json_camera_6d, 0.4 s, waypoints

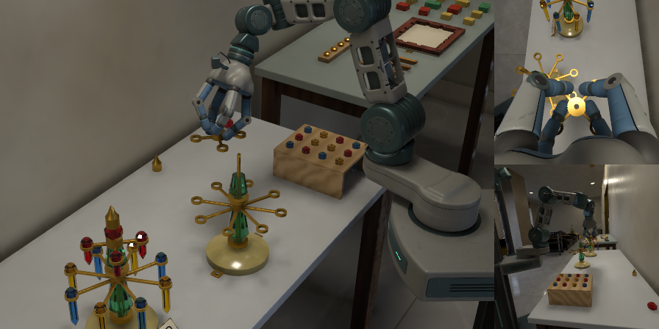R -74 -82 1735, -34 94 0, -30 -11 95, 32, tips 0 -20 154, 18 0 153, 0 32 158, -32 0 158. Base. Camera 1142, 2 -85 -53
{"arm": {"position": [-0.074, -0.082, 1.735], "rotation": [-0.890, -0.321, -0.324, -0.303, -0.114, 0.946], "gripper": 0.032, "thumb": [0.000, -0.020, 0.154], "index": [0.018, 0.000, 0.153], "middle": [0.000, 0.032, 0.158], "ring": [-0.032, 0.000, 0.158]}, "base": [0.000, 0.000, 0.000]}

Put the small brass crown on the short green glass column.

{"arm": {"position": [-0.038, -0.098, 1.690], "rotation": [-0.891, -0.318, -0.324, -0.306, -0.105, 0.946], "gripper": 0.018, "thumb": [0.000, -0.020, 0.154], "index": [0.018, 0.000, 0.153], "middle": [0.000, 0.016, 0.152], "ring": [-0.016, 0.000, 0.152]}, "base": [0.000, 0.000, 0.000]}
